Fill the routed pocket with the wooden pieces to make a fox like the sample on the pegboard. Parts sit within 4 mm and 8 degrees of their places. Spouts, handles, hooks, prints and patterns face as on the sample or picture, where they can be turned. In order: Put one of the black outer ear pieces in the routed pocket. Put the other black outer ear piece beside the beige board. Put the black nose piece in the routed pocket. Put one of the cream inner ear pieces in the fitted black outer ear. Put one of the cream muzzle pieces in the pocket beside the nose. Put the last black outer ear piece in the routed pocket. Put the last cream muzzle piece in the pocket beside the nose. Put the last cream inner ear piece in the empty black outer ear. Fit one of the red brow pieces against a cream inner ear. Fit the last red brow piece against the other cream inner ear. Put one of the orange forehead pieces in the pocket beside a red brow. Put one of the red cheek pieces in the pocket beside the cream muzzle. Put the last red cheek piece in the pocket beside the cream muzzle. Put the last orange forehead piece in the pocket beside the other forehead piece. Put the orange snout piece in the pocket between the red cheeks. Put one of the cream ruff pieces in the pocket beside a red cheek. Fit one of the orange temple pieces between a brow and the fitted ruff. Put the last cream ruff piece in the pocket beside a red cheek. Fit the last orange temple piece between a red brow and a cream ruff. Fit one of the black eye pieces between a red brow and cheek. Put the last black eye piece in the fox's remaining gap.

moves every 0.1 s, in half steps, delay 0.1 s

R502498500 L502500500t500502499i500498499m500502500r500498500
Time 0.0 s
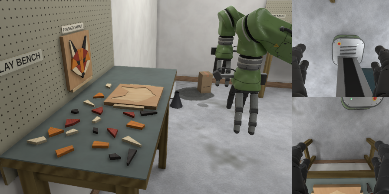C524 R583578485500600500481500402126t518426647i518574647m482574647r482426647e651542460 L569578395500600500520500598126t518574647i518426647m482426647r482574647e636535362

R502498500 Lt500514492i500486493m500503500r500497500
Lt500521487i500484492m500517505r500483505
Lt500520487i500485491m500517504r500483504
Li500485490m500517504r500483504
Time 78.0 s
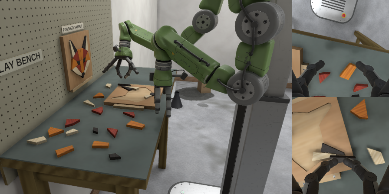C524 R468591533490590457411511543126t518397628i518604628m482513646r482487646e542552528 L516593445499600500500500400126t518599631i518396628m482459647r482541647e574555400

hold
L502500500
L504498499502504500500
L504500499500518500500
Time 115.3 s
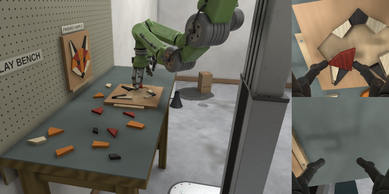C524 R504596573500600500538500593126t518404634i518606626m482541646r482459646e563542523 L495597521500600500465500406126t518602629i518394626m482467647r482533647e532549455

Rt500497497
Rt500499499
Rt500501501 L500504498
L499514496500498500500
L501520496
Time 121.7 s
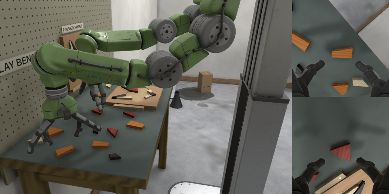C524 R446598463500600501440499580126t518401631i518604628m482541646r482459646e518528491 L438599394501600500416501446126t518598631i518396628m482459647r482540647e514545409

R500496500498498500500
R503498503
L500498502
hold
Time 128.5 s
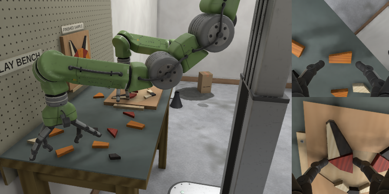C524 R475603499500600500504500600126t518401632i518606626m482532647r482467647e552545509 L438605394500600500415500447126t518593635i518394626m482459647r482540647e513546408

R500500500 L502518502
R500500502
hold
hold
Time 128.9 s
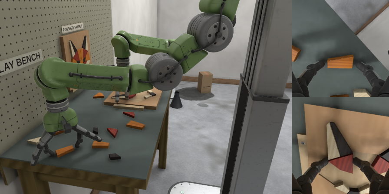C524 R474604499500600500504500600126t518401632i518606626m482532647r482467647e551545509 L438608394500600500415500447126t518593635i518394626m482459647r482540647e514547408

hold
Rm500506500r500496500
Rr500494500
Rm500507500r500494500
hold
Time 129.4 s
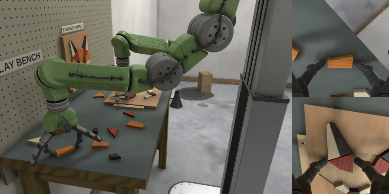C524 R474604499500600500504500600126t518401632i518606626m482537647r482463647e551545509 L438608394500600500415500447126t518593635i518394626m482459647r482540647e514547408

Rm500501500r500500499
hold
Rm500498500
hold
hold
Lm500507500r500493500
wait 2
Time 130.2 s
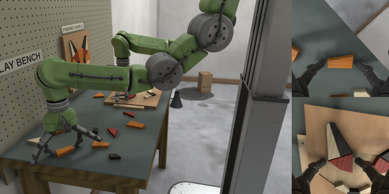C524 R474604499500600500504500600126t518401632i518606626m482538647r482462646e551545509 L438608394500600500415500447126t518593635i518394626m482460647r482540647e514547408

Lm500505500r500495500
hold
Lm500504500r500496500
Lm500506499r500494499
Lm500507499r500493499
hold
Lm500507499r500493499
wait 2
R502490502 L502486502
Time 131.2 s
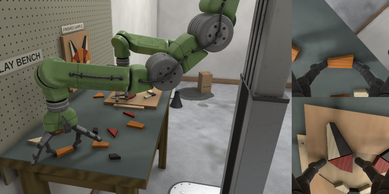C524 R474604499500600500504500600126t518401632i518606626m482538647r482462646e551545509 L438608394500600500415500447126t518593635i518394626m482467647r482533647e514547408

R502482502498502500500 L502474502
R504472507500510500500 L506460507
R505468515500522500500 L511452522500504500500
R509468531500550500500 L526454560500512500500
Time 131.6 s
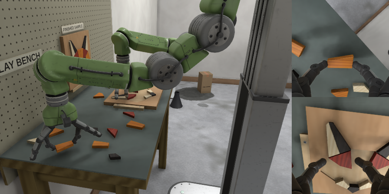C524 R474600500500600500509500600126t518401632i518606626m482538647r482462646e551544509 L438602394500600500415500447126t518593635i518394626m482467647r482533647e514546409

R513476548500578500500 L541462599500520500500
R514484562500600500500 L554476629500524498500
R515490568500610500500 L559486643500528498500
R513494567500612500500 L559494645500528500500
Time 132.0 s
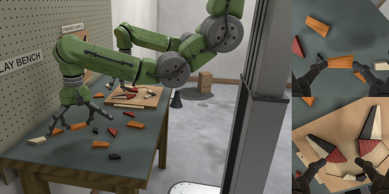C524 R477595510500600500562500579126t518401632i518606626m482538647r482462646e553544512 L446596415500600500409500460126t518593635i518394626m482467647r482533647e521547415

R513496565500610500500 L558498639502528500500
R513496565500610500500 L555500635502526498500
R514498564502610500500 L555500633502526498500
R514498564502610500500 L555500633502526500500
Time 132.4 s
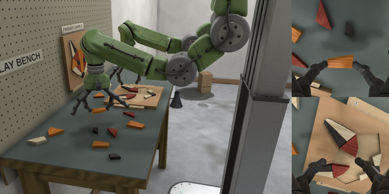C524 R479594524499600499599501511126t518401632i518606626m482538647r482462646e554547515 L457595443500600499403499478126t518593635i518394626m482467647r482533647e530549422

R514500562500608498500 L555502633502526500500
R514500564500608500500 L555502635502526500500
R514500562500610500500 L555504635502528500500
R514500562502610500500 L557504635502528500500
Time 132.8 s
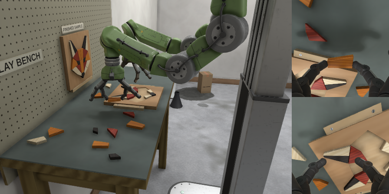C524 R482595537500600500579500438126t518401632i518606626m482538647r482462646e555549518 L468596470499600499400499496126t518593635i518394626m482467647r482533647e532550429

R514500562500608498500 L554504631502526498500
R514502564500608500500 L550504620502524498500
R514502562500608500500 L544506605502520500500
R513502557502600500500 L534504578502516500500
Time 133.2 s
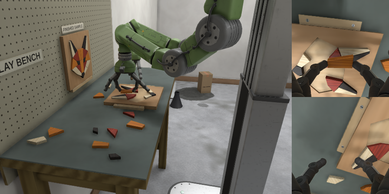C524 R484595550500600499512499401126t518401632i518606626m482538647r482462646e554551521 L478597496500600499401500514126t518593635i518394626m482467647r482533647e530548440

R511500547502586500500 L522502550502510500500
R507500533502562500500 L512500524
R505500521500540500500
R504498509500520500500
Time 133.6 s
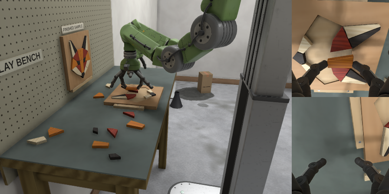C524 R486596560500600500459500409126t518401632i518606626m482538647r482462646e552552524 L482597506500600499402500520126t518593635i518394626m482467647r482533647e530547446

L501498496502500502500
R502498498
hold
hold
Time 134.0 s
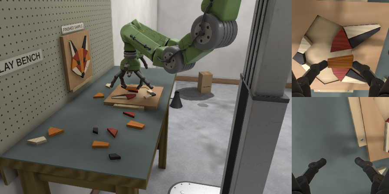C524 R486596560500600500454500411126t518401632i518606626m482538647r482462646e552552525 L482597506500600500402500520126t518593635i518394626m482467647r482533647e530547446

hold
R501498496
R501498494 L501500496
hold
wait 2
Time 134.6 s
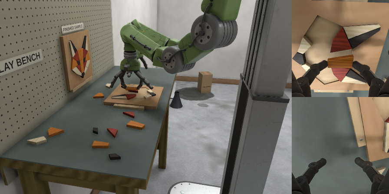C524 R486596560500600500454500411126t518401632i518606626m482538647r482462646e552552525 L482597505500600500402500520126t518593635i518394626m482467647r482533647e530547446

L502508498
L503518497
L503522495
L502520498
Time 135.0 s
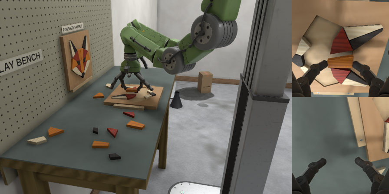C524 R486596560500600500454500411126t518401632i518606626m482538647r482462646e552552525 L482600505500600500402500520126t518593635i518394626m482467647r482533647e530548445

L502516498
L502514498
L499508496
L497504495
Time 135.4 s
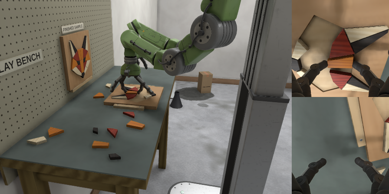C524 R486596560500600500454500411126t518401632i518606626m482538647r482462646e552552525 L482604505500600500402500520126t518593635i518394626m482467647r482533647e531549445

L497500495
L499500494
L499500494m500504499r500495499
Lm500505499
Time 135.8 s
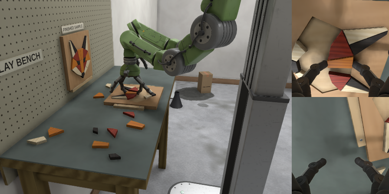C524 R486596560500600500454500411126t518401632i518606626m482538647r482462646e552552525 L482604505500600500402500520126t518593635i518394626m482467647r482533647e530549445

Lm500507499
hold
Lm500498500r500506501
L502498498m500495500r500507501
Lm500494500r500507501
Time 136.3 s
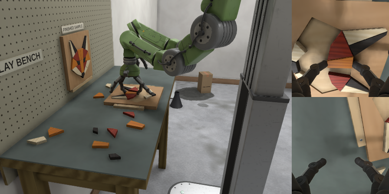C524 R486596560500600500454500411126t518401632i518606626m482538647r482462646e552552525 L482604504499600500402499520126t518593635i518394626m482466647r482533647e530549445

Lm500494500r500507500
Lm500497500
Lm500499500r500504499
Lm500501500
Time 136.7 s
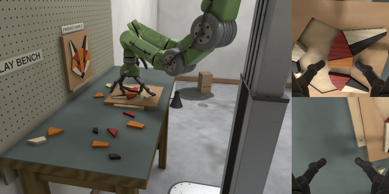C524 R486596560500600500454500411126t518401632i518606626m482538647r482462646e552552525 L482604504499600500402499520126t518593635i518394626m482460647r482540647e530549445

Lr500500499
Lr500498500
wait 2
L502492498t500503498i500502502
L501484496
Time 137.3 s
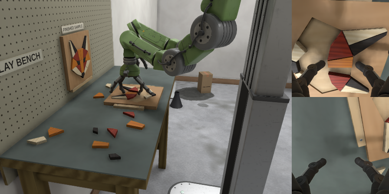C524 R486596560500600500454500411126t518401632i518606626m482538647r482462646e552552525 L482604504500600500402500520126t518593635i518394626m482461647r482540647e530549445

L500474490t500503498
L499470478500496498500t500502498
L495470442500488500500t500502499
L493474403500480500500
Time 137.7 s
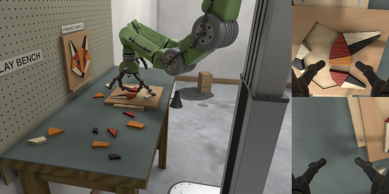C524 R486596560500600500454500411126t518401632i518606626m482538647r482462646e552552525 L481599502500600500402500518126t518596633i518396628m482461647r482540647e530548444

L490484373500474500500t500501499
L487490361500472498500t500502499
L487496359498472498500t500502498i500500499
L486500364498472500500t500501499
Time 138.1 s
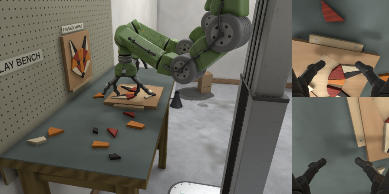C524 R486596560500600500454500411126t518401632i518606626m482538647r482462646e552552525 L478595476500600501400500500126t518599632i518396628m482461647r482540647e536551431

L487504368498472500500t500501499i500500499
L487504370498472498500t500499500
L489506369498474498500t500499500
L489508369498474500500t500499500i500499500
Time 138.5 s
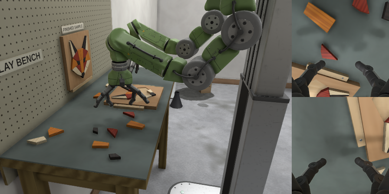C524 R486596560500600500454500411126t518401632i518606626m482538647r482462646e552552525 L476596450500600501402501481126t518599631i518398628m482461647r482540647e544552421

L489510379496476501500
L491510395496478501500
L493508424498484500500
L497506449498488500500
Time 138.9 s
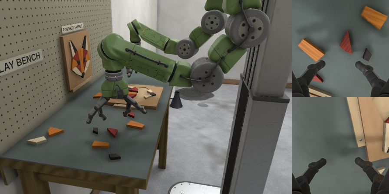C524 R486596560500600500454500411126t518401632i518606626m482538647r482462646e552552525 L473598427500600501406500465126t518598631i518396628m482461647r482540647e548552417

L498502474
hold
hold
hold
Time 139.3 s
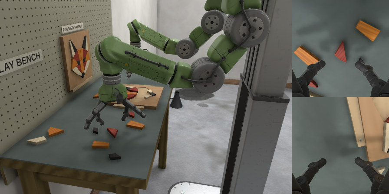C524 R486596560500600500454500411126t518401632i518606626m482538647r482462646e552552525 L473598422500600500408500462126t518598631i518396628m482461647r482540647e548553417

R502498500
Lm500510500r500491500
Lr500490500
hold
hold
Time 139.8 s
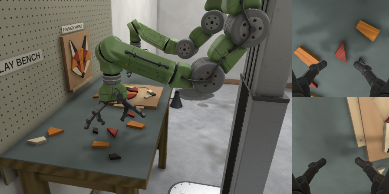C524 R486596560500600500454500411126t518401632i518606626m482538647r482462646e552552525 L473598422500600500408500462126t518598631i518396628m482467647r482534647e548553417

hold
hold
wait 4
L502516500t500497503i500499499
L502532500
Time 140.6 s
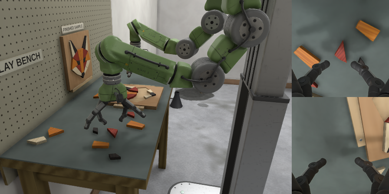C524 R486596560500600500454500411126t518401632i518606626m482538647r482462646e552552525 L473598422500600500408500462126t518598631i518396628m482471647r482530647e548553417

L502540500
L502536500
L502528500t500499502
L502518500
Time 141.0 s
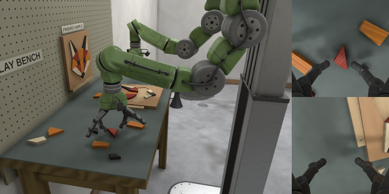C524 R486596560500600500454500411126t518401632i518606626m482538647r482462646e552552525 L473606422500600500408500462126t518595634i518396627m482471647r482530647e549555417

Lt500500501
L502502500t500503498
Lt500505496
hold
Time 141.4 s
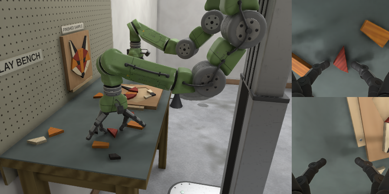C524 R486596560500600500454500411126t518401632i518606626m482538647r482462646e552552525 L473608422500600500408500462126t518596634i518396627m482471647r482530647e549555416

Lt500503497
hold
Lm500504501r500497501
Lt500499501m500504500
Lm500505500r500496501
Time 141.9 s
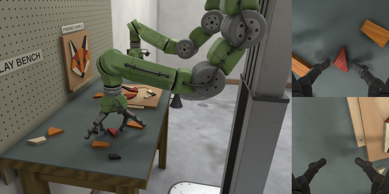C524 R486596560500600500454500411126t518401632i518606626m482538647r482462646e552552525 L473608422500600500408500462126t518600630i518396627m482472647r482529647e549555416

Lm500505500r500495500
Lm500505500r500495500
Lm500505500r500494500
Lt500501500m500505499r500494499
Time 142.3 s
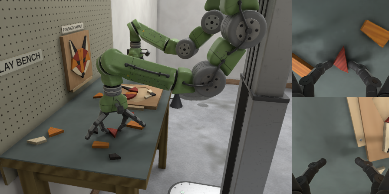C524 R486596560500600500454500411126t518401632i518606626m482538647r482462646e552552525 L473608422500600500408500462126t518599632i518396627m482478647r482524647e549555417

Lm500504499r500494499
Lt500502498m500506498r500493498
Lt500504496m500507498
Lr500493498
